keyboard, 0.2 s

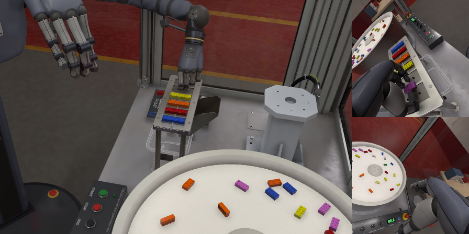R -153 341 587, 0 100 0, 68 0 -73, 96, tips 15 -12 123, 21 106 124, 4 106 125, -13 107 122, -28 104 102. L 67 747 1101, 0 100 0, 18 0 98, 14, tips 17 -27 106, 17 -67 108, 6 -44 74, -10 -40 66, -21 -40 59. Base. Camera 1721, 4 62 78, 100 -6 0

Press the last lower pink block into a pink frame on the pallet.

L> f1 s1
